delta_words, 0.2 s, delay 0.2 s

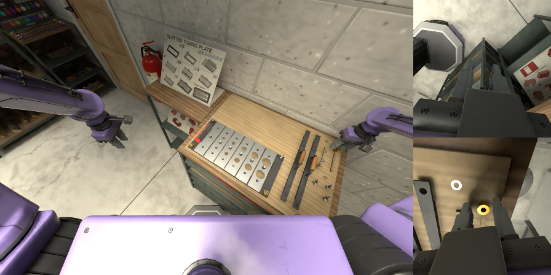R 643 595 317, 0 100 0, 95 0 -31, 34. L -355 498 289, 0 100 -1, 4 1 100, 28. Base. Head 0 58. Camera 629, 0 85 53, 100 0 0

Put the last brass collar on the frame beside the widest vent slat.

R down 7 tipaway 0 L right 0 B500500500
